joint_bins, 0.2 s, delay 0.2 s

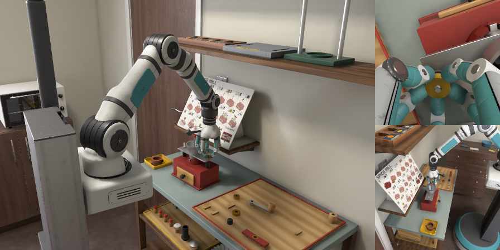R joints -24 43 91 1 47 -5, 591 245 162, -2 0 -100, 88 48 -2, 23, tips 0 -19 145, 19 -6 145, 12 16 145, -11 16 145, -18 -6 145. Torso joints 811. Camera -193 -948 818, 46 82 -34, 87 -49 0

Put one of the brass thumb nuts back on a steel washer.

128 128 128 128 128 128 42 128 126 129 130 128 129 130 130 129 126 130 128 126 128 129 128
